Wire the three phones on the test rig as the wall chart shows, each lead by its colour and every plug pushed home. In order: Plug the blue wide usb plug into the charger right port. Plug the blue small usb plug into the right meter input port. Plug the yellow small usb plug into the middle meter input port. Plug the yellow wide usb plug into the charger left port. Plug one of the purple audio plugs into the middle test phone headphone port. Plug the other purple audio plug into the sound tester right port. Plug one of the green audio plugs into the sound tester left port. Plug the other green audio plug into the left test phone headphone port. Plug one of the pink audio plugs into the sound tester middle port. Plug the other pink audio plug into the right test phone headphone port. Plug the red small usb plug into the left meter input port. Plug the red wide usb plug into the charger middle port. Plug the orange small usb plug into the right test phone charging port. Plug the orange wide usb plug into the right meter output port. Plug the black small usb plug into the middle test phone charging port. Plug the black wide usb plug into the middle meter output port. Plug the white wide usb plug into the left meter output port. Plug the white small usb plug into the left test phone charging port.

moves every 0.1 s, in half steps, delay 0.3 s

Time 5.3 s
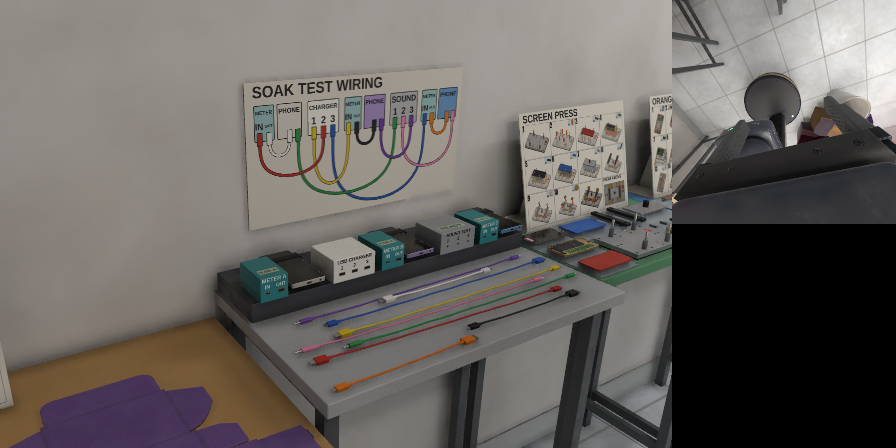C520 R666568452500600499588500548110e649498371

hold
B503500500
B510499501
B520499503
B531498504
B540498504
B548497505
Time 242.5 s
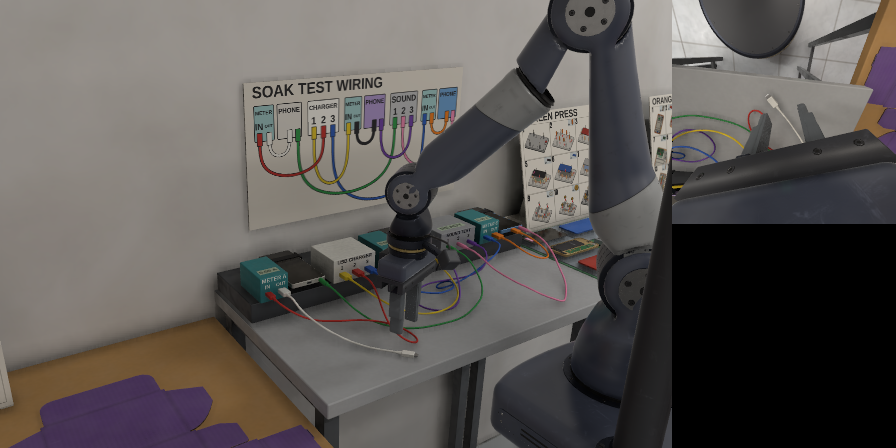C520 R527627479500600500444500417040e577503461

hold
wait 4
R502508505500502500488
R505518510500504500500
R511534517500506500500
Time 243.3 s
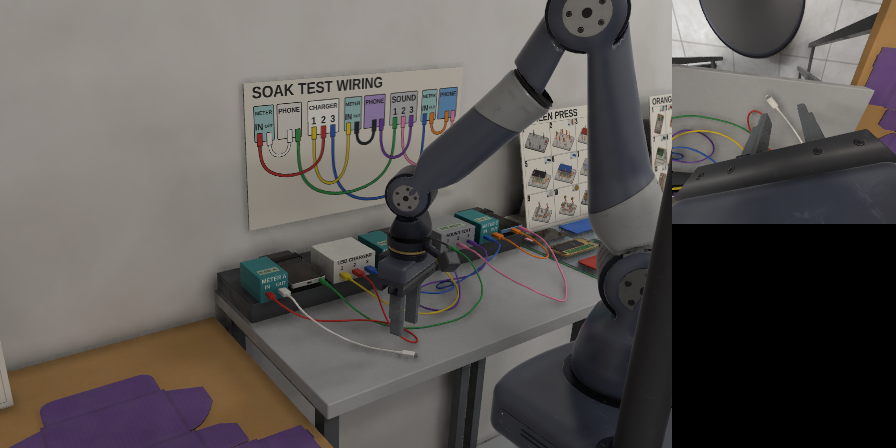C520 R527627479500600500444500417040e577503461

R514544520500506500500
R511546517500506500500
R509542511502506501500
R506536506
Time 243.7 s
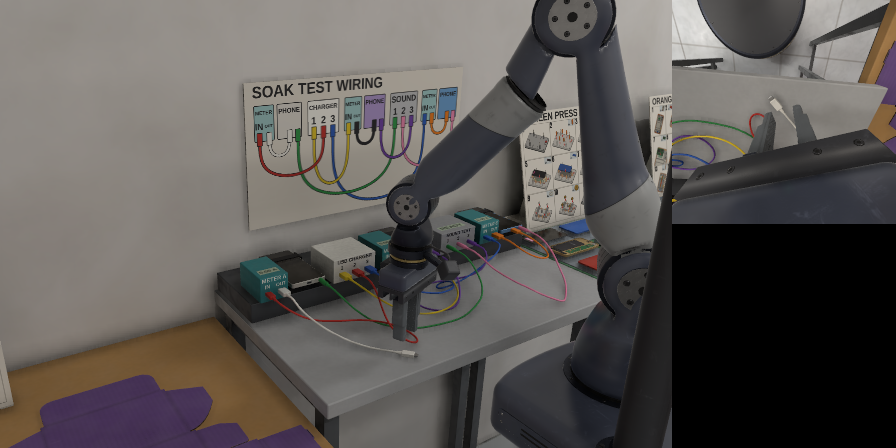C520 R528632482500600500442500419028e573504463

R503528503
R501518503
R502510501500500500472
hold
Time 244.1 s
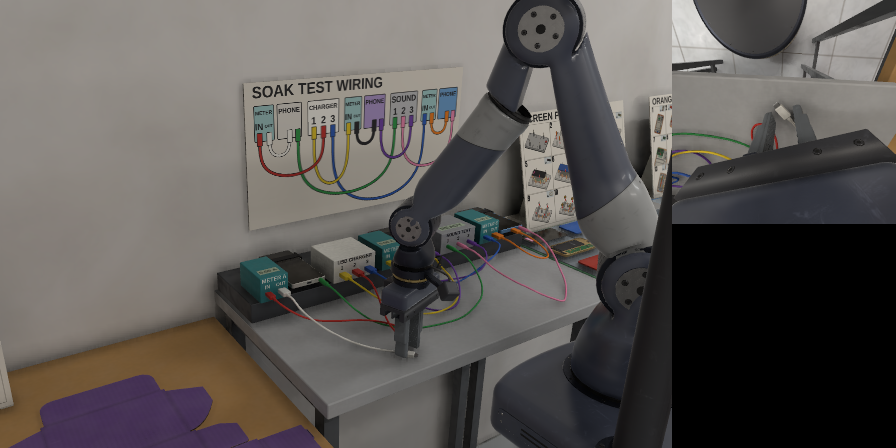C520 R529642484500600500439500421028e566508467

hold
hold
hold
hold
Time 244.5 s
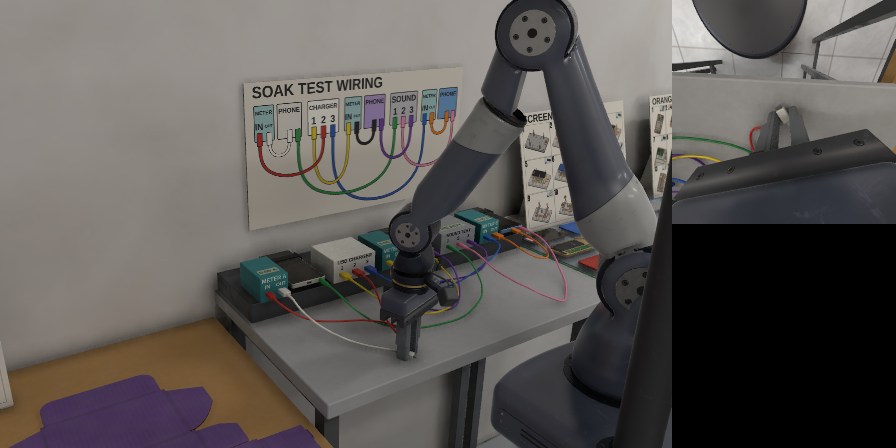C520 R529643484500600500439500421012e564509468

R500500500
R499490504500506500500
R496474507500516500500
R490448511500534500500
R482432515500548500500
R476434515500560500500
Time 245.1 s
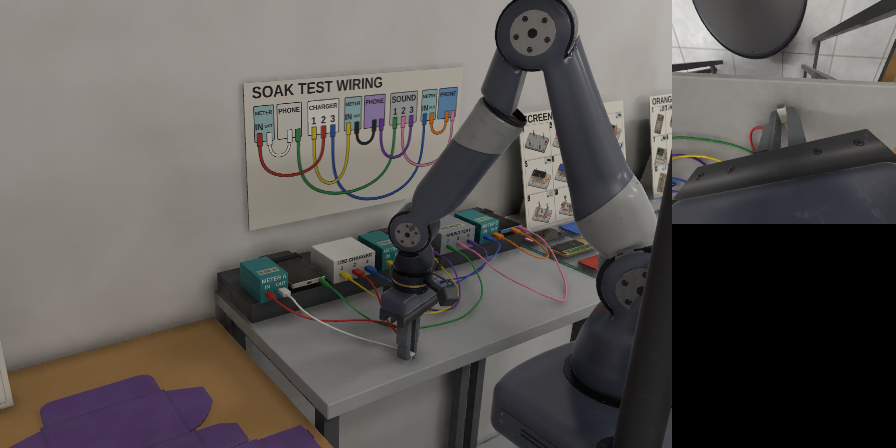C520 R529643484500600500438501422011e564509468

R468444512500568500500
R466460507500570500500
R463470504500570500500
R461482502499570502500
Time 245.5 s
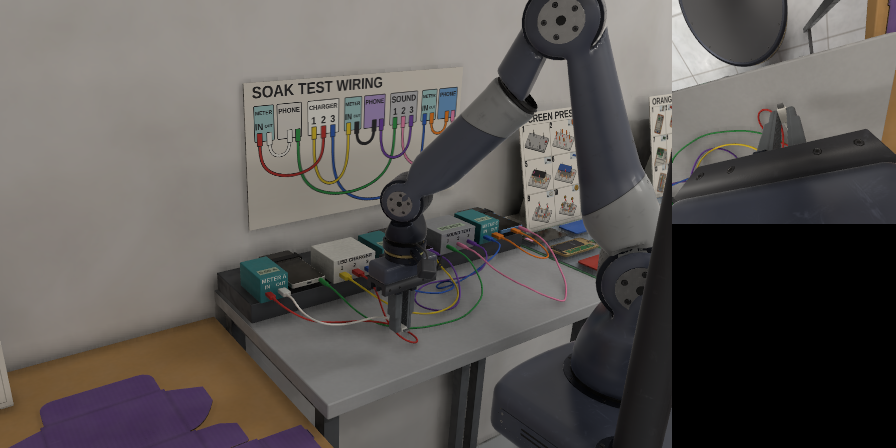C520 R525630487500600501415501447011e572505465

R462488500499570502500
R462492500498572499500
R462496500498572499500
R463498502499572502500
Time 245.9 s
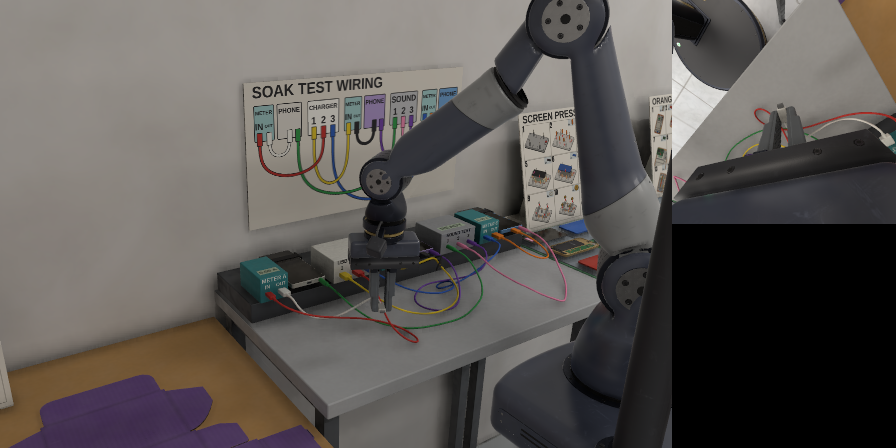C520 R517623488500600501400500498011e572505464

R466498505499572502500
R471498509500570500500
R475498511500570500500
R476498515500572500500
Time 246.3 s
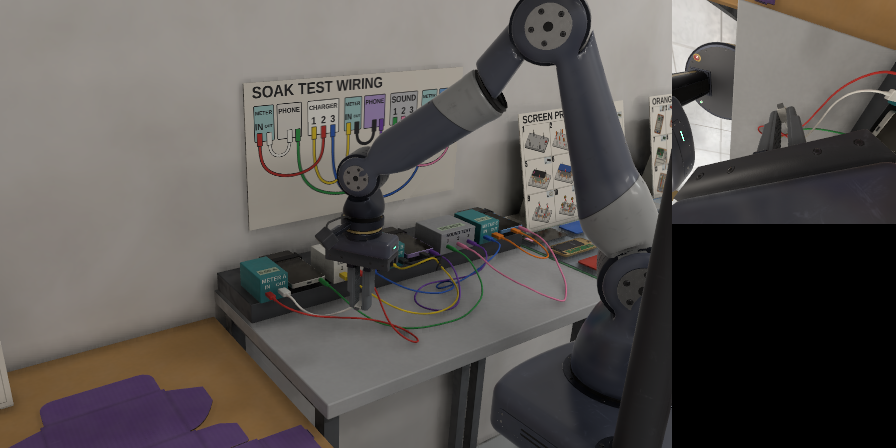C520 R508622488500600500413500550011e567507465

R481500519500572500500
R484500522500570500500
R488500523499570502500
R491500526499572502500
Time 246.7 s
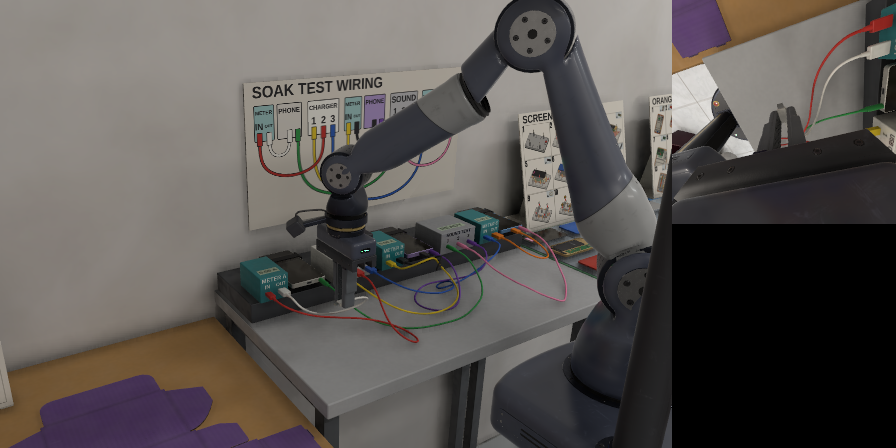C520 R502622491500600500452500588011e562510467

R493500532500572500500
R495502534500570500500
R496502535500572500500
R496502537502570501500
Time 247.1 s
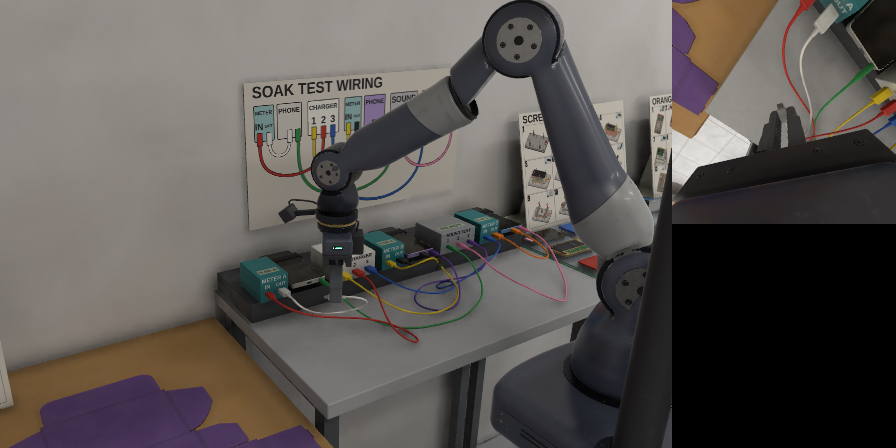C520 R499622496500600500504500600011e560512470

R493504538502568501500
R490508541501562503500
R488514542503552503500
R483518543505534504500
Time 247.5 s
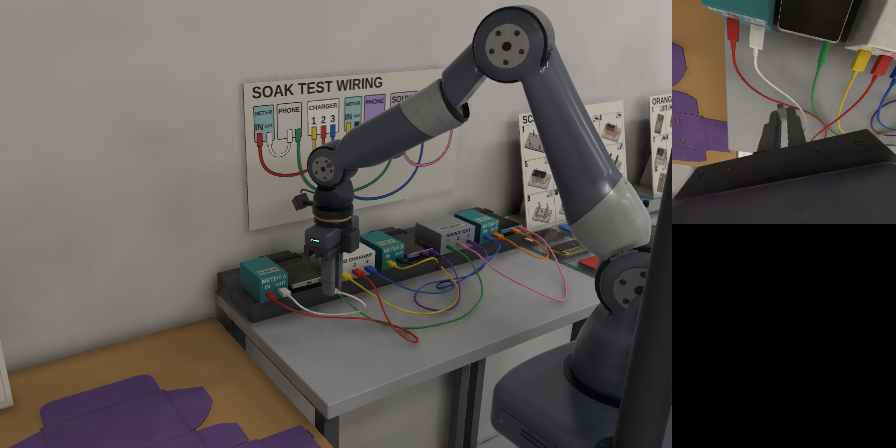C520 R497623504500600500555500584011e558514473

R482522540505518504500
R484520533505508504500
R488514521
R494506513
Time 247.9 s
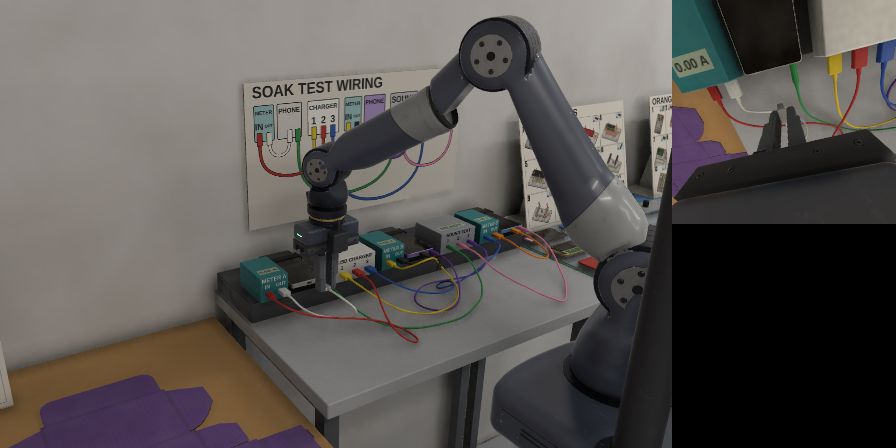C520 R494626513499600503582499557011e554518478

hold
R502498501502500501500
hold
hold
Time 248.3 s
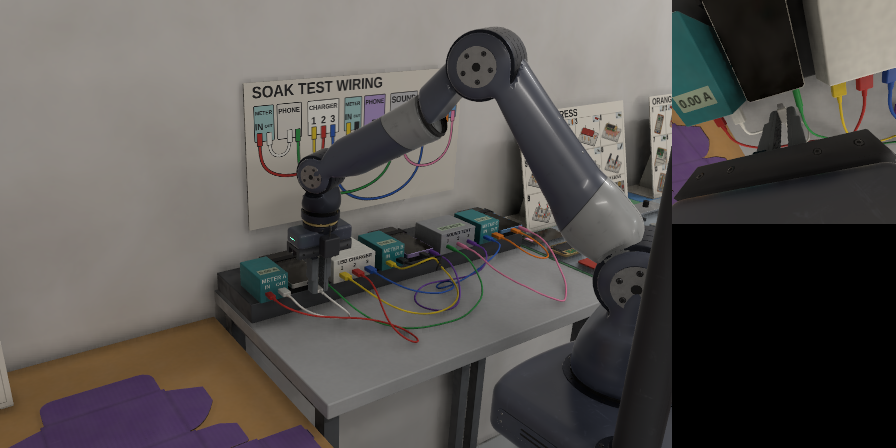C520 R491629518498600505584499554011e551522481

hold
hold
hold
R504498499
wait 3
R498498506
R494498513
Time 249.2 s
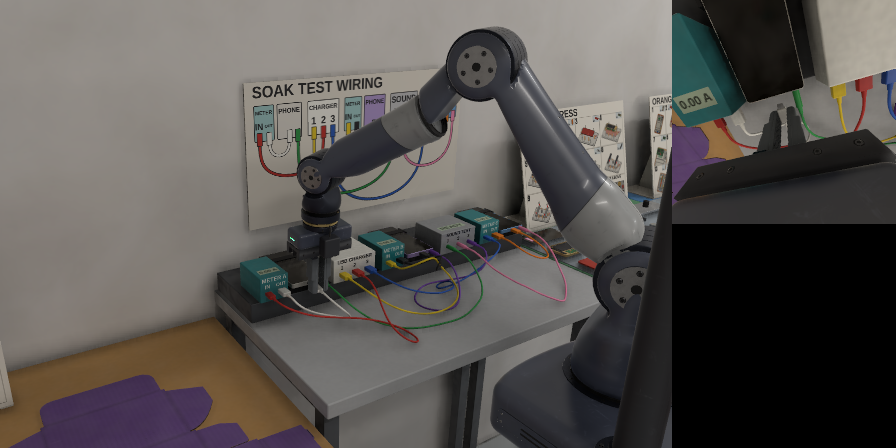C520 R491629518497600506584499554011e552521481

R490498518
R490498518
R492498516
R492498518501500503500
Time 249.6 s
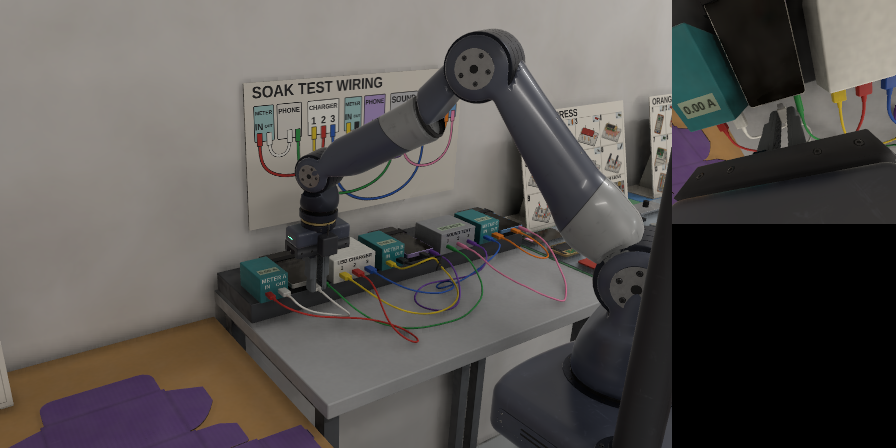C520 R490629520497600506584499554011e551522482

R492498516
hold
R497498508
R500498506
